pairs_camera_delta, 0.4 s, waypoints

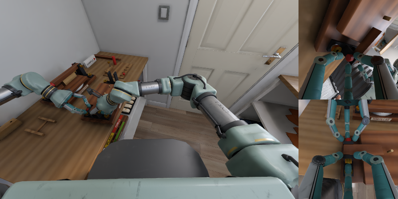R -271 55 533, -71 36 60, 48 -38 79, 32, tips 0 -24 147, 21 12 146, -21 12 146. L -354 54 550, 68 54 49, 46 -84 29, 31, tips 0 24 147, 20 -12 146, -20 -12 147. Base. Camera 551, 0 -64 -77

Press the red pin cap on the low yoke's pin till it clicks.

R: position x=-1 y=+0 z=+0 rotation rx=+0.0 ry=-0.1 rz=+0.1 grip=-2 thumb thumb_x=+0 thumb_y=-1 thumb_z=+0 index index_x=+0 index_y=+0 index_z=+0 middle middle_x=+2 middle_y=-1 middle_z=-1 | L: position x=+2 y=-15 z=-15 rotation rx=-0.2 ry=+15.5 rz=-10.2 grip=+1 thumb thumb_x=+0 thumb_y=+0 thumb_z=+0 middle middle_x=+0 middle_y=-1 middle_z=+0 | base forward=+0 left=+0 turn_left=+0.0
